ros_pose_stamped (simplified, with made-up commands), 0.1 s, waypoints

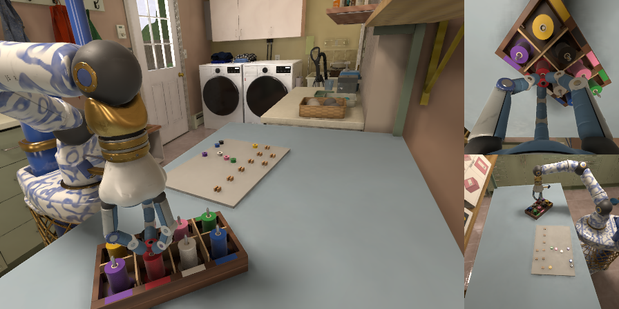R 575 -144 89, 1 0 -100, 28 96 1, 13, tips 0 -12 146, 14 8 146, -13 8 146. Base. Camera 876 -316 365, -55 74 -39, 81 58 -5
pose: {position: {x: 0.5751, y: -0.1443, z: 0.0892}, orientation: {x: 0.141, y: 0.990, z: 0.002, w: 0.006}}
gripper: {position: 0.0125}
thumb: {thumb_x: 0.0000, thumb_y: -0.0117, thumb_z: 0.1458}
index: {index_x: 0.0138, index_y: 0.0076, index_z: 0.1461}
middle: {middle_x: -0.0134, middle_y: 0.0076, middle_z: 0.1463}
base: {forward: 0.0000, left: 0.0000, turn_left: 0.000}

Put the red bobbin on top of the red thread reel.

pose: {position: {x: 0.5752, y: -0.1446, z: 0.0775}, orientation: {x: 0.142, y: 0.990, z: 0.003, w: 0.007}}
gripper: {position: 0.0006}
thumb: {thumb_x: 0.0000, thumb_y: -0.0001, thumb_z: 0.1397}
index: {index_x: -0.0025, index_y: -0.0020, index_z: 0.1365}
middle: {middle_x: 0.0025, middle_y: -0.0010, middle_z: 0.1373}
base: {forward: -0.0004, left: -0.0001, turn_left: 0.000}
